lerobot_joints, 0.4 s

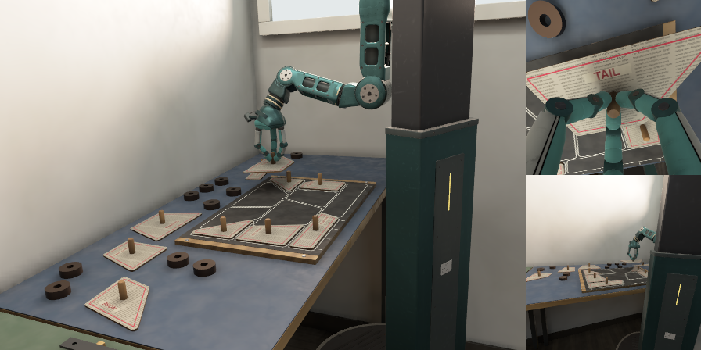R joints -27 -6 112 28 -79 134, 328 183 931, 0 -2 -100, -26 -97 2, 8, tips 0 -12 151, 10 6 152, -11 6 152. Torso joints 831. Base. Camera -879 1044 1287, 80 -54 -27, -57 -82 -6
{"j1.pos": -27.3, "j2.pos": -6.2, "j3.pos": 112.5, "j4.pos": 28.2, "j5.pos": -79.0, "j6.pos": 133.5, "grip.pos": 5, "thumb_x.pos": 0.0, "thumb_y.pos": -11.6, "thumb_z.pos": 151.5, "index_x.pos": 10.5, "index_y.pos": 6.0, "index_z.pos": 151.8, "middle_x.pos": -10.9, "middle_y.pos": 6.3, "middle_z.pos": 151.7, "t1.pos": 831.5, "forward.pos": 0.0, "left.pos": 0.0, "turn_left.pos": 0.0}

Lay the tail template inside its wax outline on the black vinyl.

{"j1.pos": -46.6, "j2.pos": -7.3, "j3.pos": 106.1, "j4.pos": 19.9, "j5.pos": -64.2, "j6.pos": 147.9, "grip.pos": 6, "thumb_x.pos": 0.0, "thumb_y.pos": 8.0, "thumb_z.pos": 139.9, "index_x.pos": -13.6, "index_y.pos": -8.0, "index_z.pos": 133.8, "middle_x.pos": 13.6, "middle_y.pos": -8.2, "middle_z.pos": 133.8, "t1.pos": 831.5, "forward.pos": 0.0, "left.pos": 0.0, "turn_left.pos": 0.0}
